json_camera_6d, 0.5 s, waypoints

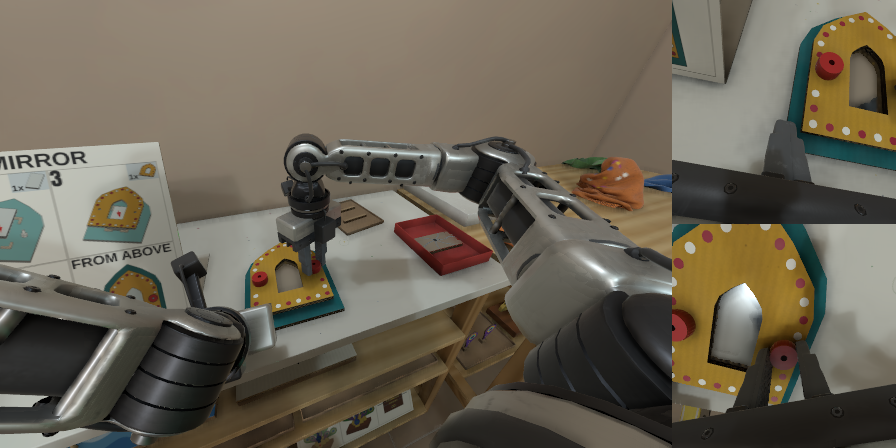R -44 78 444, 0 85 53, 66 -40 64, 27. L -150 159 351, -21 29 93, 95 -17 27, 0. Base. Head -37 32. Camera 342, 0 -85 -53
{"right": {"position": [-0.044, 0.078, 0.444], "rotation": [-0.749, -0.351, 0.562, 0.663, -0.396, 0.636], "gripper": 0.027}, "left": {"position": [-0.150, 0.159, 0.351], "rotation": [-0.235, -0.941, 0.244, 0.949, -0.167, 0.268], "gripper": 0.000}, "base": [0.000, 0.000, 0.000], "head": [-0.637, 0.553]}

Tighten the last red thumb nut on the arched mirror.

{"right": {"position": [-0.044, 0.079, 0.445], "rotation": [0.032, -0.528, 0.848, 0.999, 0.014, -0.029], "gripper": 0.000}, "left": {"position": [-0.150, 0.161, 0.352], "rotation": [-0.235, -0.939, 0.251, 0.949, -0.166, 0.267], "gripper": 0.000}, "base": [0.000, 0.000, 0.000], "head": [-0.636, 0.553]}
